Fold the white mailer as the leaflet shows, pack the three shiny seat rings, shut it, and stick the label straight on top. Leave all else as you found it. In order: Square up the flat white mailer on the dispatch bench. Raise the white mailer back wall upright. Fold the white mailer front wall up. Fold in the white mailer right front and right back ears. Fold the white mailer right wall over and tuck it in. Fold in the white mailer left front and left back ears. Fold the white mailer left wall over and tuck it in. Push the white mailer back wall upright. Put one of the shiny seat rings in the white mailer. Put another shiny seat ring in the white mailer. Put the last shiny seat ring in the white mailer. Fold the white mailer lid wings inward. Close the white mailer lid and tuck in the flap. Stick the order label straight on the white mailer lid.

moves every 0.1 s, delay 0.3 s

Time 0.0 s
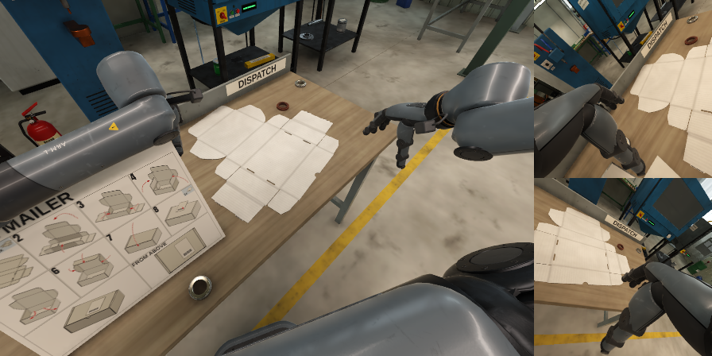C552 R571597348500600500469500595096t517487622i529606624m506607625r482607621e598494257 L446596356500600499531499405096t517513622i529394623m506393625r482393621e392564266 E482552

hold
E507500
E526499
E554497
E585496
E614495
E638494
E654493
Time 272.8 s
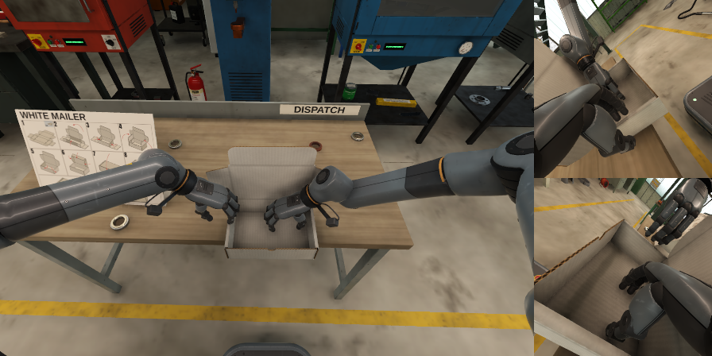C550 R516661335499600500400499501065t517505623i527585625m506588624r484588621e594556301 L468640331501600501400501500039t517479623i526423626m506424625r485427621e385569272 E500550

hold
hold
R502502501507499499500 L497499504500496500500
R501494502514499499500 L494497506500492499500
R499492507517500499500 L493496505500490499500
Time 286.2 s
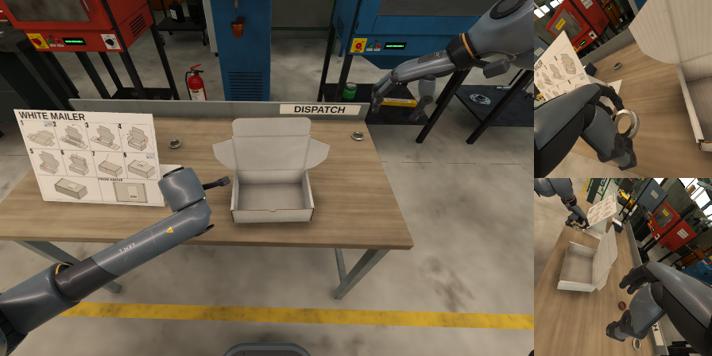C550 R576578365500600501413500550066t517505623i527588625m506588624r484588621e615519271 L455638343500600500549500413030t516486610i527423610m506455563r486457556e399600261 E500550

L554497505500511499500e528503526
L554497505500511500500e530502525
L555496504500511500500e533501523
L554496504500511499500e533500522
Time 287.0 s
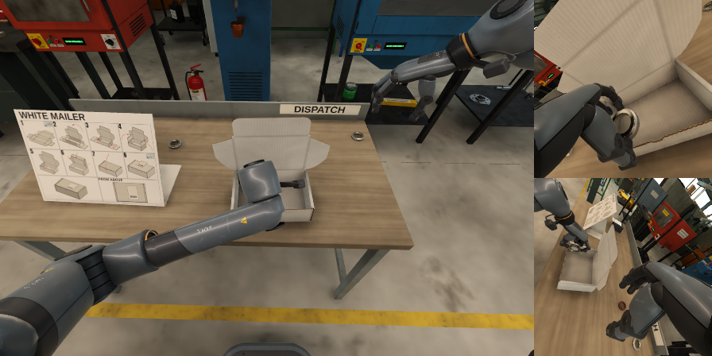C550 R576578365500600501413500550066t517505623i527588625m506588624r484588621e615519271 L499636347500600500520500402030t516486610i527423610m506455563r486457556e422603280 E500550

L532497502501507500500t503489499
L510499500
L499500500
L498499500500500499500
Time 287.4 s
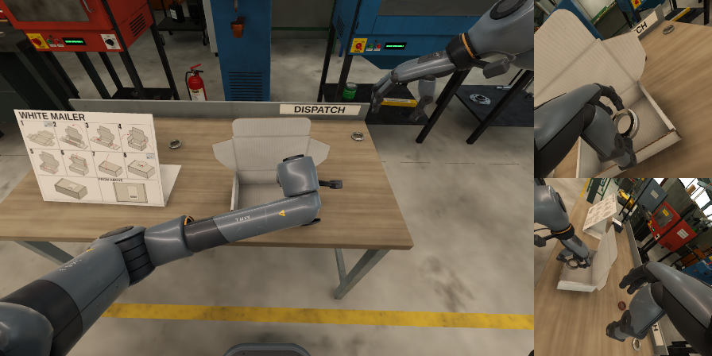C550 R576579365500600501413500550066t517505623i527588625m506588624r484588621e614519271 L521635349499600500504500400030t516486610i527423610m506455563r486457556e438601288 E500550

L499501501
L499510507
L499520514500501500500
L498524517
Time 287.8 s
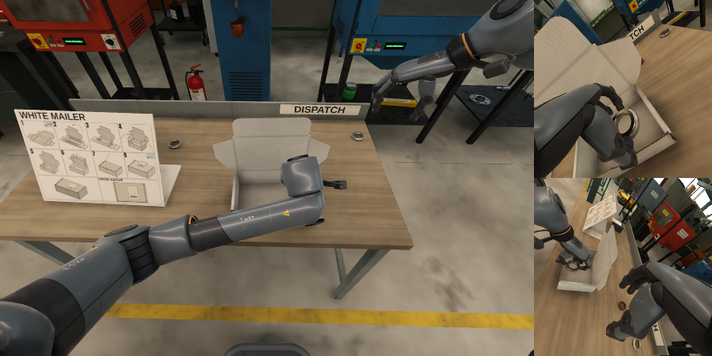C550 R576579365500600501413500550066t517505623i527588625m506588624r484588621e615519271 L522635349500600500503500400031t517486610i527423610m506455563r486457556e440601288 E500550

L498524517
L499525515
L499526512
L499527509e504501500
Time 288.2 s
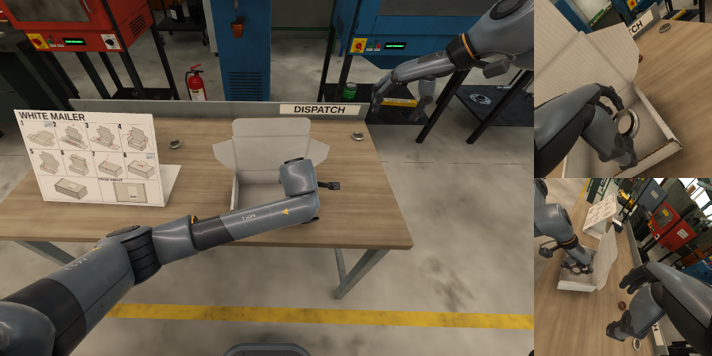C550 R576579365500600501413500550066t517505623i527588625m506588624r484588621e614519271 L521643355500600500502500400031t518486610i527423610m506455563r486457556e440601288 E500550

L500528507
L500525505
L500521502
L499515500500501500500
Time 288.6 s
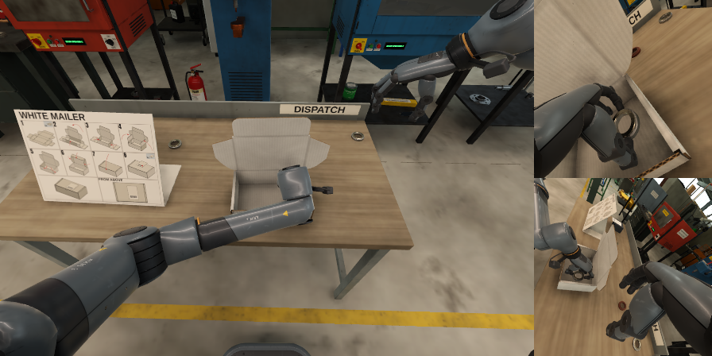C550 R576579365500600501413500550066t517505623i527588625m506588624r484588621e614519271 L521655360500600500502500400031t518486610i527423610m506455563r486457556e443601288 E500550

L500509499t501492499i499508498
Lt501497500i500503500
L500499500t500500501i500500501
Lt500501502i500499502
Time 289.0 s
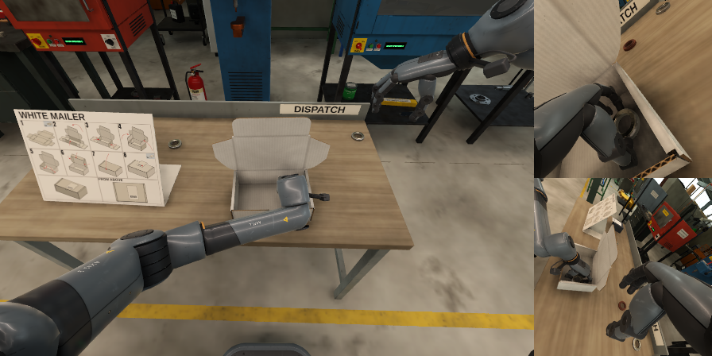C550 R576578365500600501413500550066t517505623i527588625m506588624r484588621e615519271 L521663361500600500502500400031t518486611i527423610m506455563r486457556e445602287 E500550

L500498500t500501502i500498503
Lt500502503i500497504
Lt500503505i500497505
Lt500502503i500497505m500501503r500501503
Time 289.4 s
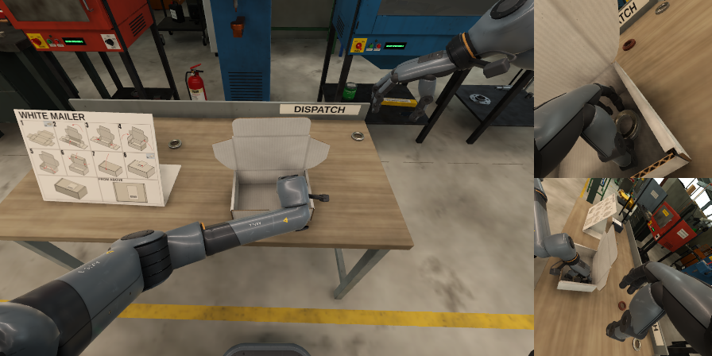C550 R576578365500600501413500550066t517505623i527588625m506588624r484588621e615519271 L521663361500600500502500400033t517488612i527421611m506455563r486457556e445602287 E500550

L500499500t500502502i500498503m500501505r500501505
L499498500m500501505r500501505
L499493500t500503501i500499500m500500504r500501503
L500482498t500501500m500500503r500501503
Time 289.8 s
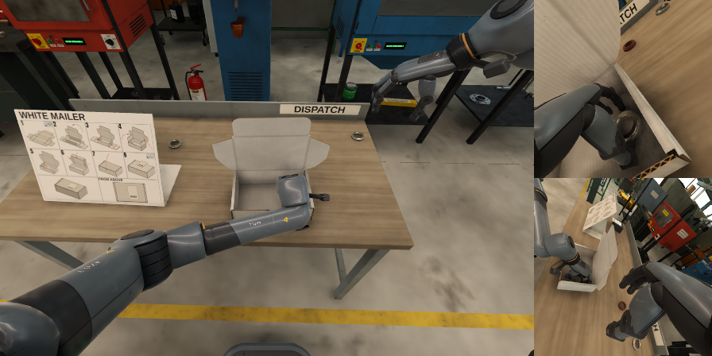C550 R576578365500600501413500550066t517505623i527588625m506588624r484588621e615519271 L521663361500600500502500400036t517489616i527417618m506456565r487458558e445602287 E500550

L500472496m500500504r500501504
L500463492i500499500m500500504e490494505
L500457486m500500504r500500503e489494505
L500453477e489497503
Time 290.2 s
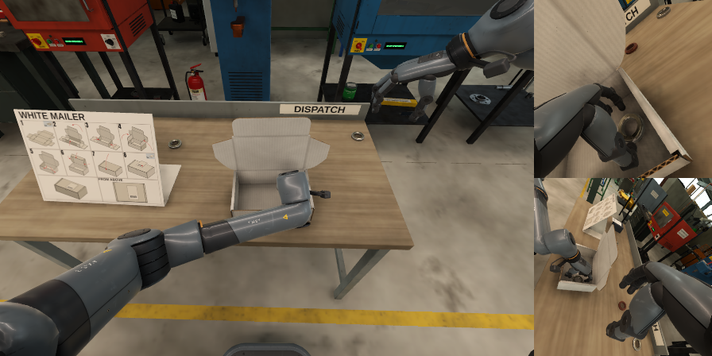C550 R576579365500600501413500550066t517505623i527588625m506588624r484588621e615519271 L521657360500600500501500400039t517492617i527416618m506456570r487459562e444602287 E500550

L497455473500500500500e488499500
L481461482501500500500r500500501e479498498
L464467494502500501500e468497495
L454470501503500501500e463495494
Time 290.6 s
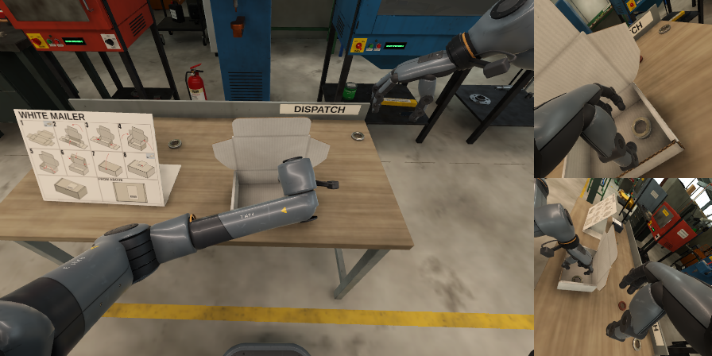C550 R576578365500600501413500550066t517505623i527588625m506588624r484588621e614519271 L521637352501600501501501400039t517491616i527416618m506456574r487460566e438600288 E500550

L453472502503500500500e462494492
L454472502503500500500e464492490
L454471502502500501500e465491489
L455471502502500501500e466489488
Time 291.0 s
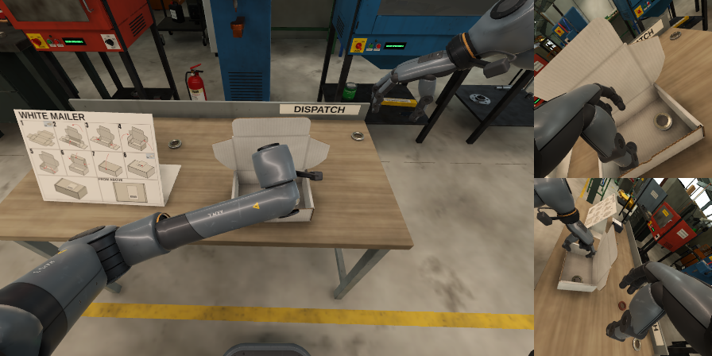C550 R576578365500600501413500550066t517505623i527588625m506588624r484588621e615519271 L506625350500600505501505400039t517491616i527416618m506456574r487460567e427599287 E500550

L455471502503500500500e467489486
L454471502503500500500e468487485
L454471502503500501500
L455471502503500501500
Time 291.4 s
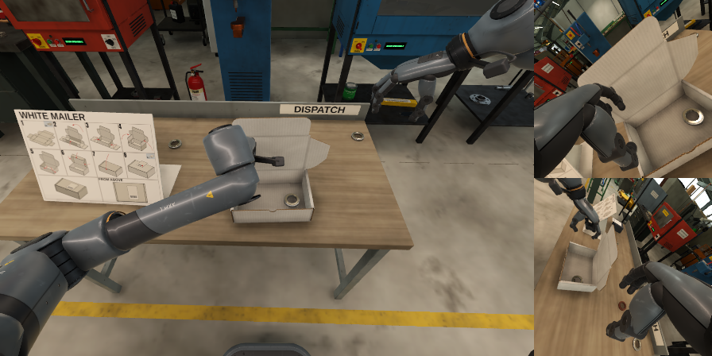C550 R576579365500600501413500550066t517505623i527588625m506588624r484588621e614519271 L484611352501600509501509400039t517491616i527416618m506456574r487460567e408594280 E500550

L455471502503500500500
L454471502503500500500
L455471502503500500500
L455472502503500501500e476482478
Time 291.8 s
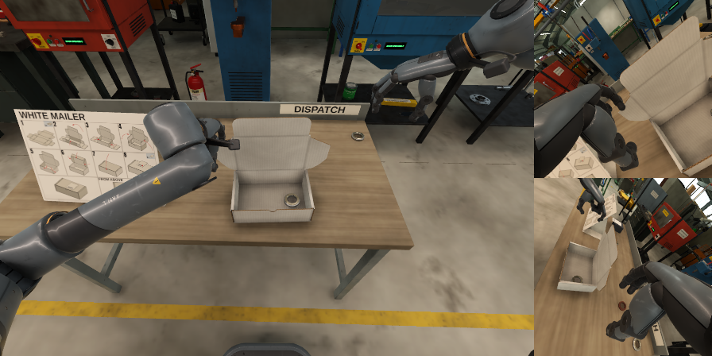C550 R576578365500600501413500550066t517505623i527588625m506588624r484588621e615519271 L467600353500599513501513401039t517491616i527416618m506456574r487460567e398590274 E500550

L455471502503500501500
L455471502503500500500
L458473502503500500500
L473483501
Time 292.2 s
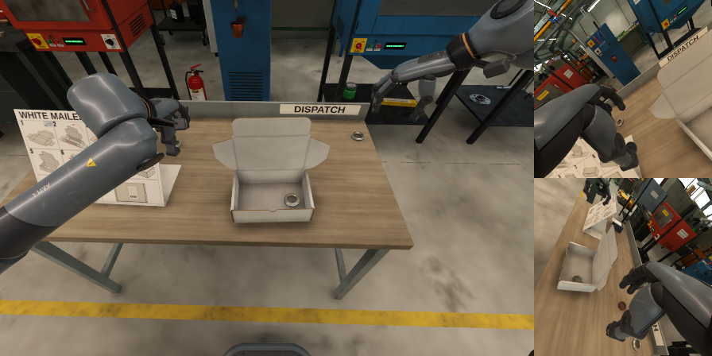C550 R576578365500600501413500550066t517505623i527588625m506588624r484588621e615519271 L447588354500598518500518402039t517491616i527416618m506456574r487460567e388583265 E500550

hold
hold
hold
hold
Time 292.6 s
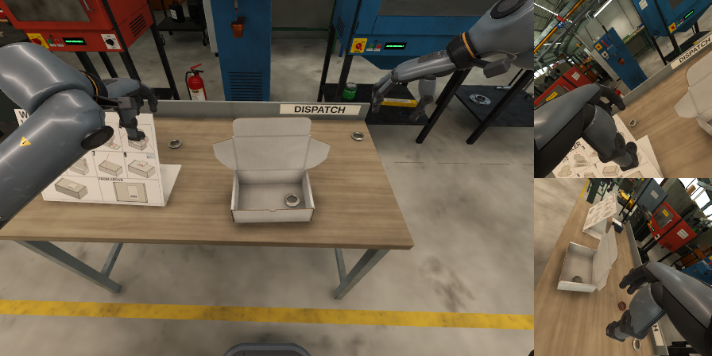C550 R576578365500600501413500550066t517505623i527588625m506588624r484588621e615519271 L433578354501598521500521402039t517491616i527416618m506456574r487460567e382578257 E500550

hold
B500500502
B501500507
B503500515
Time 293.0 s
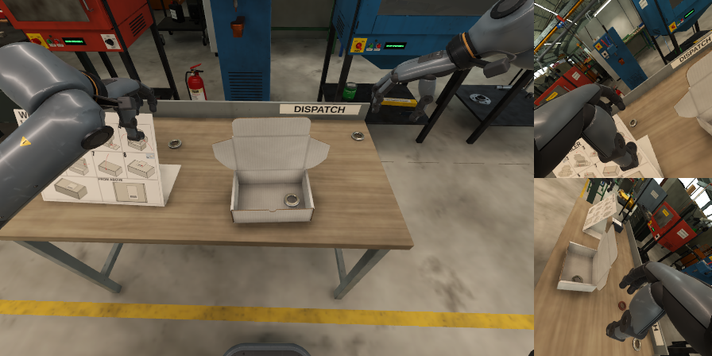C550 R576578365500600501413500550066t517505623i527588625m506588624r484588621e615519271 L433579354500598521500521402039t517491616i527416618m506456574r487460567e382578257 E500550

B505500525
R498500501 L498501501 B507500533
B508500540
R498500501 L498500500 B509500546
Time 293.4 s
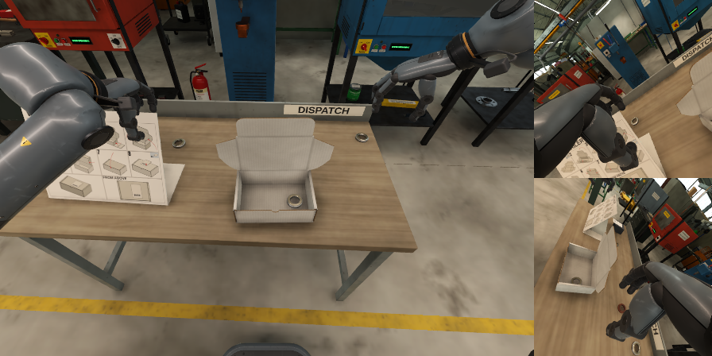C550 R576578365500600501413499550066t517505623i527588625m506588624r484588621e615519270 L433578355500598521500521402039t517491616i527416618m506456574r487460567e382578258 E500550

B511501552
R499500500 L499500499 B512501558
B513501563
B514501568
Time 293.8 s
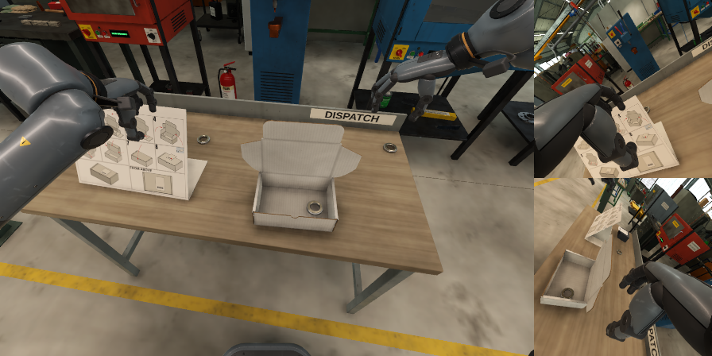C550 R576578365500600501413500550066t517505623i527588625m506588624r484588621e616519268 L433578354500598521500521402039t517491616i527416618m506456574r487460567e383578259 E500550

B515501573
B516501577
R499499500 L499499499 B517501580
B517501582
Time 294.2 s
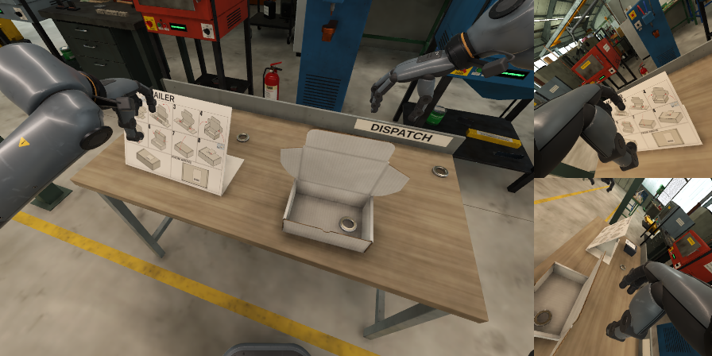C550 R576579365500600501413500550066t517505623i527588625m506588624r484588621e616519267 L433579354500598521500521402039t517491616i527416618m506456574r487460567e383578259 E500550

B517501584
B517502586
B518502586
B517502584
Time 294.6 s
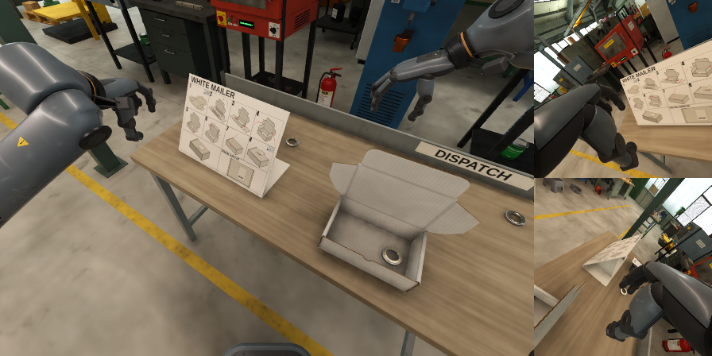C550 R576578366500600501413500550066t517505623i527588625m506588624r484588621e616519267 L433579354500598521500521402039t517491616i527416618m506456574r487460567e383578259 E500550

B517502581
B516502580
B516502577
B515501572
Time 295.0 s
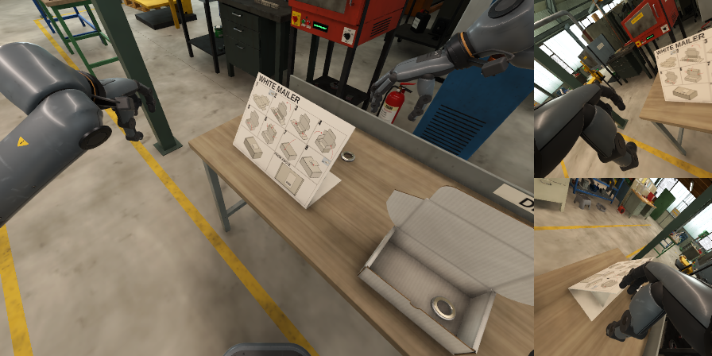C550 R576578366500600501413500550066t517505623i527588625m506588624r484588621e616519267 L433579354500598521500521402039t517491616i527416618m506456574r487460567e383578259 E500550

B515501568
B514501564
L501500500 B512501559
B510501552
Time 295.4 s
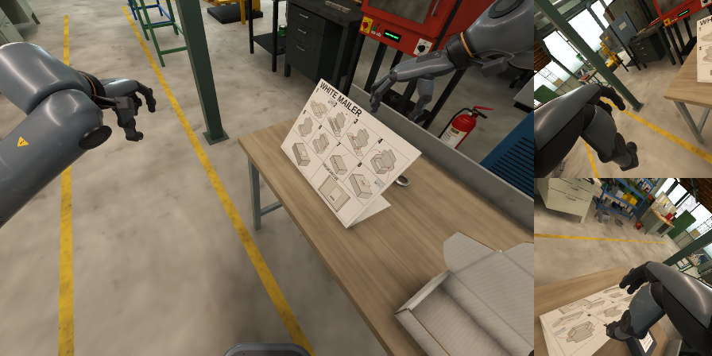C550 R576578366500600501413500550066t517505623i527588625m506588624r484588621e616519268 L433579354500598521500521402039t517491616i527416618m506456574r487460567e383578259 E500550

R501499498 B509501546
B508501540
R501500499 B507501533
L501500500 B505501525
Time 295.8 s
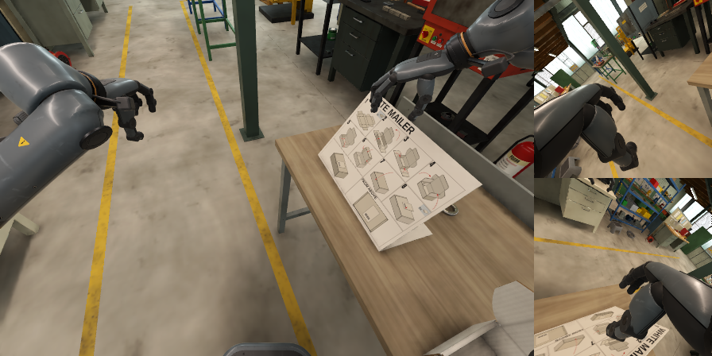C550 R576578365500600501413500550066t517505623i527588625m506588624r484588621e615519271 L433579354500598521500521402039t517491616i527416618m506456574r487460567e382578257 E500550

B503501517
R502500498 L502499500 B502501509
hold
hold
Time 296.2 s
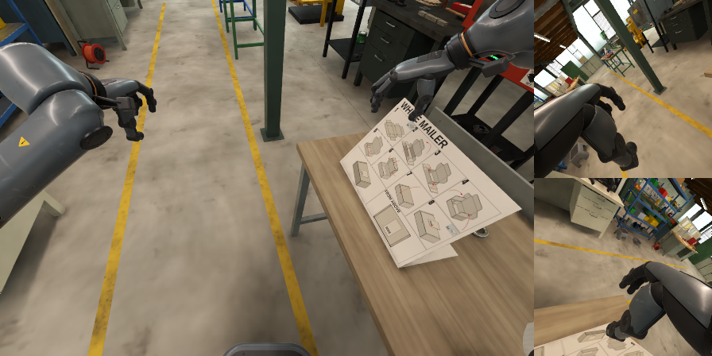C550 R576578365500600501413500550066t517505623i527588625m506588624r484588621e615519270 L433579354500598521500521402039t517491616i527416618m506456574r487460567e382578257 E500550

hold
hold
hold
B500500500 E492500
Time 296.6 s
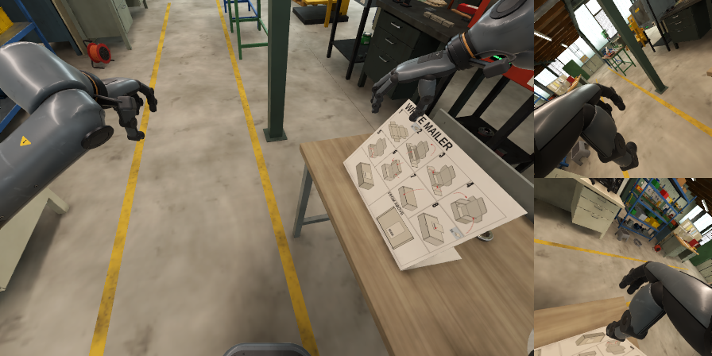C550 R576579365500600501413500550066t517505623i527588625m506588624r484588621e614519271 L433578355500598521500521402039t517491616i527416618m506456574r487460567e382578257 E500550

E471499
E438498
E404497
E377496
E362495
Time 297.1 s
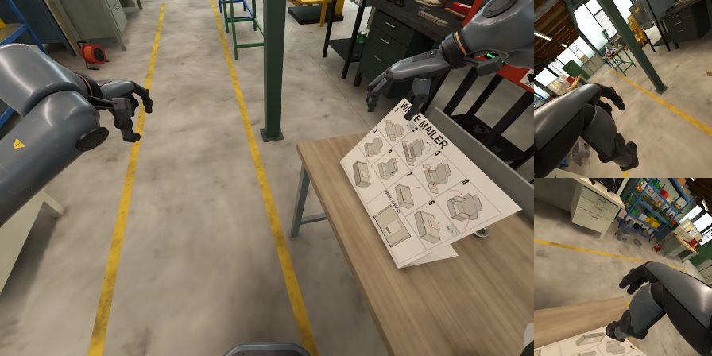C550 R571578368500600501412500547066t517505623i527588625m506588624r484588621e613519275 L429579352500598521504521402039t517491616i527416618m506456574r487460567e381578253 E498550

E361495
E374496
E400497
E436498
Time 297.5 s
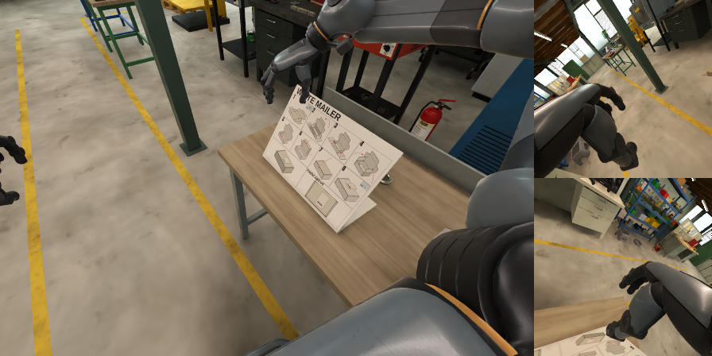C549 R490579384500600501400500495066t517505623i527588625m506588624r484588621e573520326 L376579297489598518554521418039t517491616i527416618m506456574r487460567e386579188 E467549

hold
hold
hold
hold
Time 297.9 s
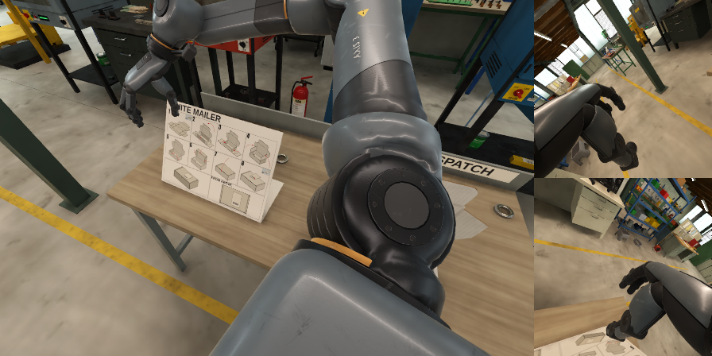C548 R431579367499600501410500457066t517505623i527588625m506588624r484588621e530520346 L359579244483598512581521445039t517491616i527416618m506456574r487460567e410579146 E445548

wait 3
Rt500499500i500502500m500497500
Rt500494501i500507501m500480493r501490499
Rt500487500i501511500m500465477r503467485
Rt501485499i501511500m500463460r503454462
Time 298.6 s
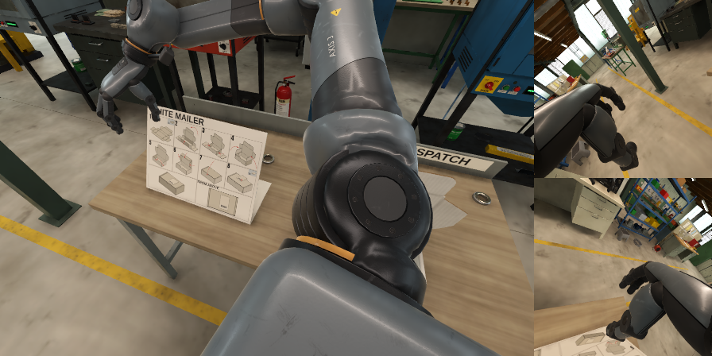C548 R425579364499600501412500453066t517505623i527588625m506587624r484588621e525520347 L358579237482598511583521448039t517491616i527416618m506456574r487460567e414579142 E442548

Rt501488498i501510498m500476459r502465453
Rm500490473r501484461
Rt500497499m500497489r500497480
Rm500499497
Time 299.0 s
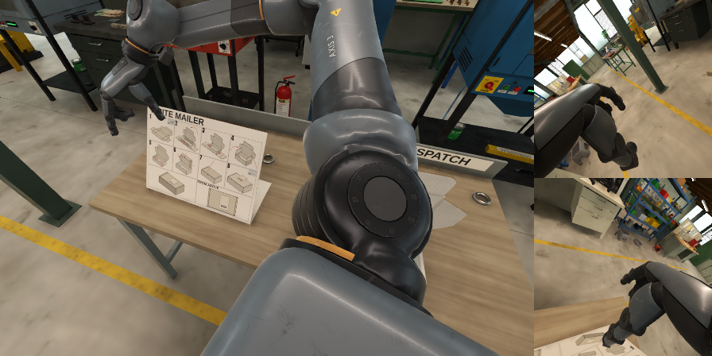C548 R425579364499600501412500453067t517492623i528600625m506549594r487548597e525520347 L358579237482598511583521448039t517491616i527416618m506456574r487460567e414579142 E442548

R501500501t500501500i500496501
R515501511500503501500t500507501i499489501m500500499r500500499
R532502524500508501500t500511501i499484499
R543503532500510502500t500513501i499487497
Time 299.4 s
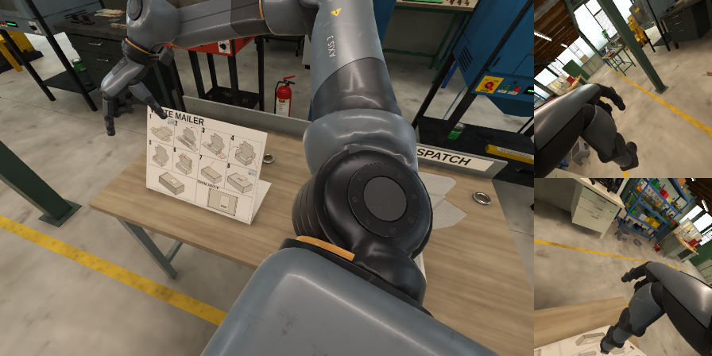C548 R425579364499600501412500453071t517487622i529605624m506544576r487540568e525520347 L358579237482598511583521448039t517491616i527416618m506456574r487460567e414579142 E442548

R546503534500510502500t500513496i499488490
R545504533500510502500t500514488i500495493
R542504532500511501500t500507493i500496493
R541503532500511501500t500503493i500498496
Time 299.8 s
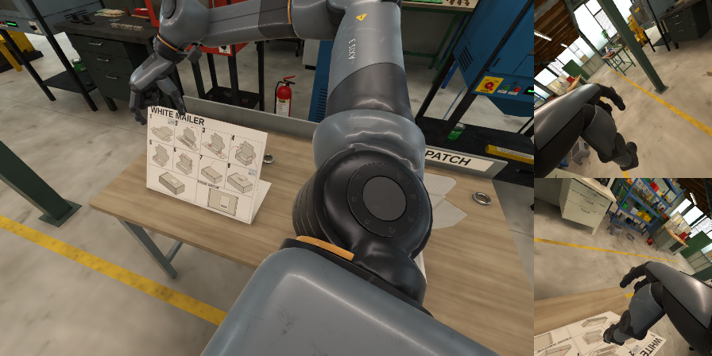C548 R441580376497600501406497465047t517502623i527586621m506544575r487540567e539523346 L358579237482598511583521448039t517491616i527416618m506456574r487460567e413579142 E442548

R542503532500510501500t500500501i500498499
R544503533500510502500t500504500i500495499m500500498r500500498
R544503533500510502500t500501499i500500499m500499500r500501500
R543503533500510502500t500503499i500498499m500500499r500500499
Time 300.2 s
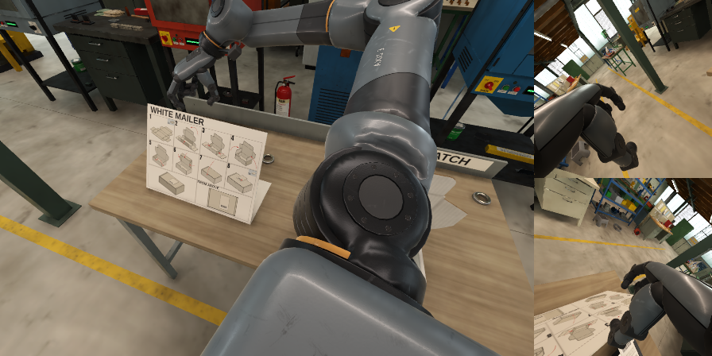C548 R457582388495600501403495478036t517510614i527581614m506544575r487540567e549525343 L358579237483598511583521448039t517491616i527416618m506456574r487460567e414579142 E442548

R542504532500510501500t500505499i500497499m500500497r500500498
R542505531500511501500t499499498i500502500m500500501r500500501
R540507530500511501500
R535515526500510502500t500497498r500500502
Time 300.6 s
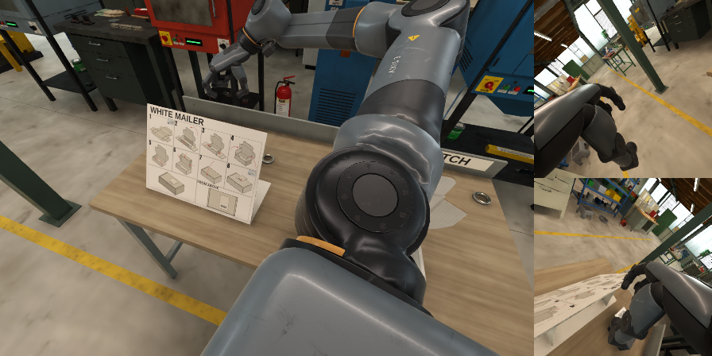C548 R475583402492600502401492493032t518513614i527579613m506544574r487540566e556528340 L358579237482598511583521448039t517491616i527416618m506456574r487460567e413579142 E442548

R529524522500510502500
R521536516500511501500
R513544511500511501500
R509550507501510502500
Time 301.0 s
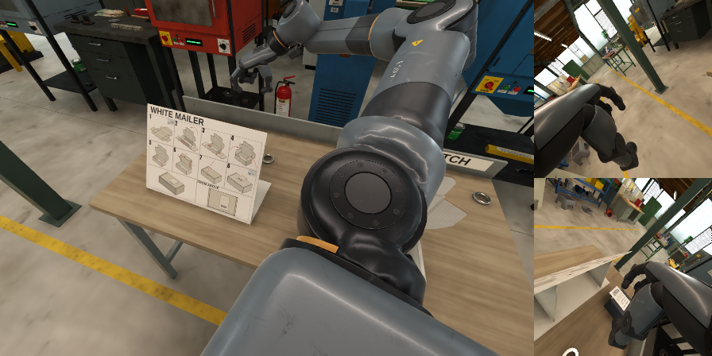C548 R491588415489599503401489508034t517512612i527581613m506543575r487540567e560529338 L358579237482598511583521448039t517491616i527416618m506456574r487460567e413579142 E442548

R507551505501510502500
R506536503500507501500
R502515501500503500500
hold
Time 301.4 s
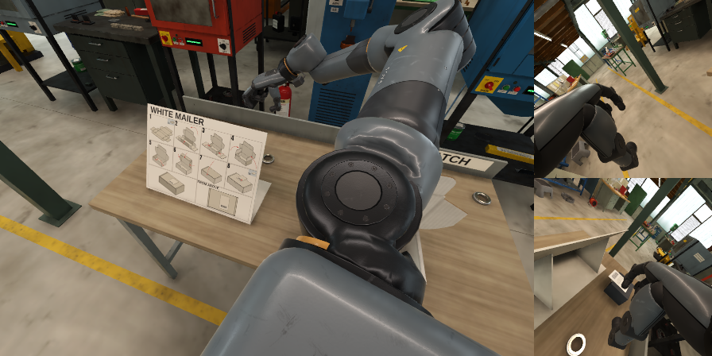C548 R498610420487599505404486526034t517512612i527581613m506543575r487540567e558531340 L358579237482598511583521448039t517491616i527416618m506456574r487460567e414579142 E442548

R499499499
R500501499
R502517502500503501500
R505539505500508502500
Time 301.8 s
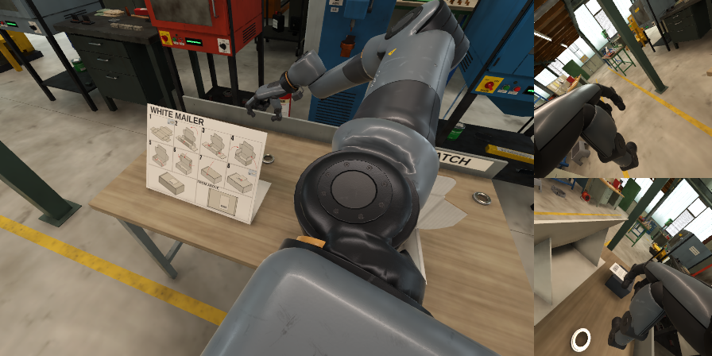C548 R498614420487599505405486528034t517512612i527581613m506543575r487540567e557531341 L358579237482598511583521448039t517491616i527416618m506456574r487460567e414579142 E442548

R507552506500510502500e488514510
R508555505500510501500
R510557505500511501500
R508553505501511502500
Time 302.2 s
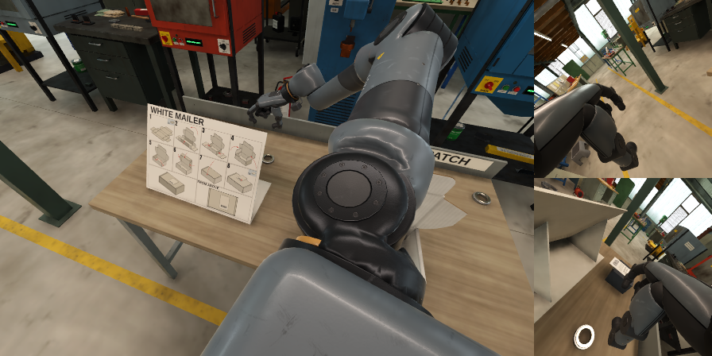C548 R500624421486599506408485535034t517512612i527581613m506543575r487540567e555532342 L358579237482598511583521448039t517491616i527416618m506456574r487460567e413579142 E442548

R506536503501507501500
R502515501
R500501501501501500500
hold
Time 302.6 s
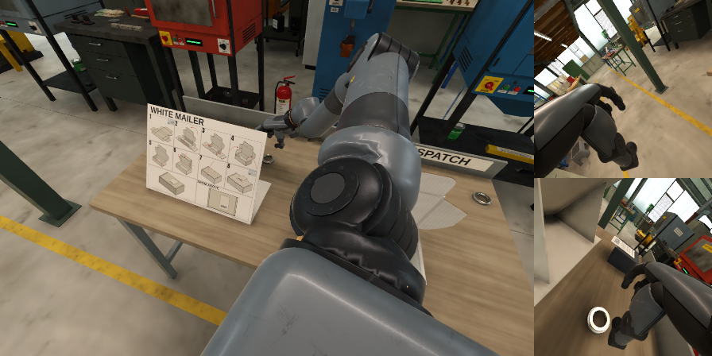C548 R503646423485598508414483548034t517512612i527581613m506543575r487540567e548542347 L358579237482598511583521448039t517491616i527416618m506456574r487460567e414579142 E442548

hold
R503515497501500501500
R506530495501500503500
R505533496
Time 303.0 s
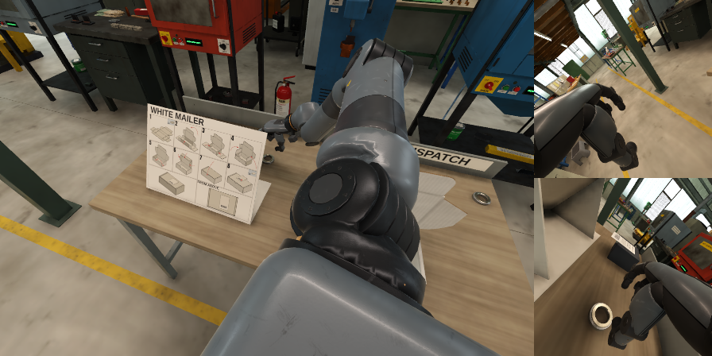C548 R503648424485598509415482549034t517512612i527581613m506543575r487540567e547544348 L358579237482598511583521448039t517491616i527416618m506456574r487460567e414579142 E442548

R502525499
R500519500
R500515500
R500509500
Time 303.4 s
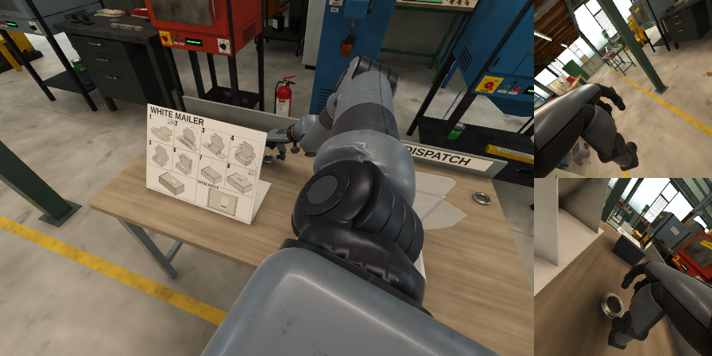C548 R505659422482598510415480549034t517512612i527581613m506543575r487540567e545551349 L358579237482598511583521448039t517491616i527416618m506456574r487460567e414579142 E442548

hold
R500501500
hold
hold
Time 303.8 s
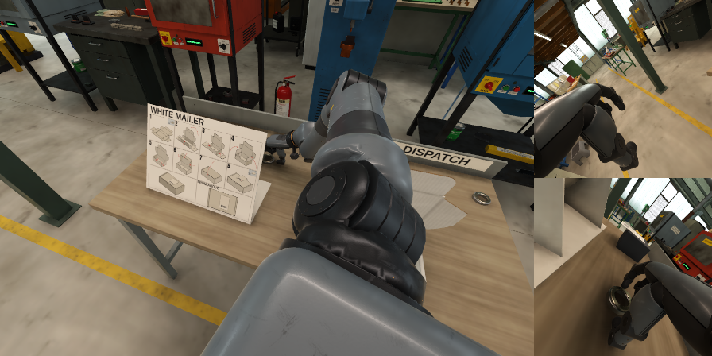C548 R505664423482598510415479549034t517512611i527581613m506543575r487540567e543557349 L358579237482598511583521448039t517491616i527416618m506456574r487460567e414579142 E442548

R497500501i500499500
R495499503e494500502
R493499504t499499500
R494500504
R496501502497500495500
R498503501495500490500
